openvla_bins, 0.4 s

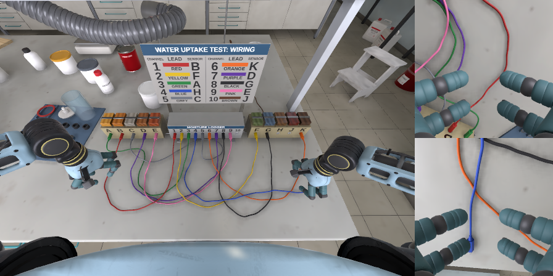R 338 160 592, 0 55 83, -14 -82 55, 29, tips 19 -23 109, 19 22 109, -19 22 109, -19 -23 109. L -338 122 536, 0 55 83, -82 47 -31, 28, tips 19 22 109, 19 -22 109, -19 -22 109, -19 22 109. Base. Head 0 56. Camera 644, 0 -56 -83

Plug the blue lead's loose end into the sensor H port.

157 146 135 128 129 132 65 128 128 128 128 128 128 128 128 128 128 128 128 128 128 128 128 128 128 65 128 128 128 128 128 128 128 128 128 128 128 128 128 128 128 128 128
